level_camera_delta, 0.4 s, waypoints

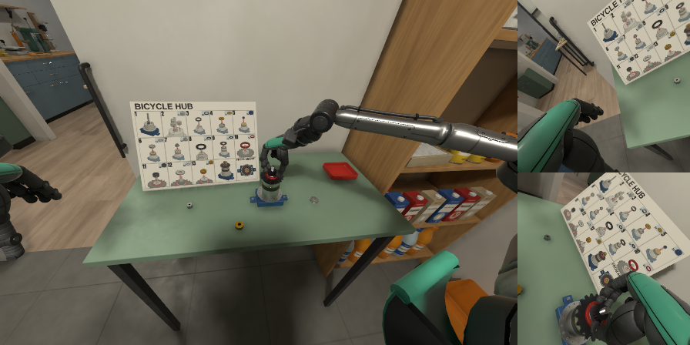R 63 318 430, 1 100 -1, -75 1 67, 27, tips 15 26 125, 24 68 126, 6 68 125, -10 40 66, -21 39 59. L -354 254 178, 0 100 0, 41 0 -91, 96, tips 15 12 123, 21 -106 124, 4 -106 125, -13 -107 122, -28 -104 102. Base. Camera 448, 3 61 79, 100 -6 0

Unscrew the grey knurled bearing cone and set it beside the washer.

R498500501501595500499t500500500i500499500m500499500r500500500l500500500 L500500500
